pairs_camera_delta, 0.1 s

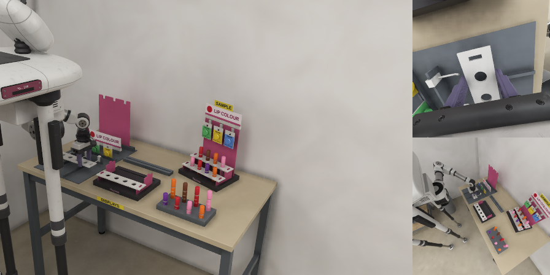R -617 124 1912, -8 92 39, -44 32 -84, 53. Base. Camera 948, 8 -92 -39

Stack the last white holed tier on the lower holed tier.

position x=+43 y=-24 z=-28 rotation rx=-0.2 ry=+0.0 rz=+0.1 grip=-9
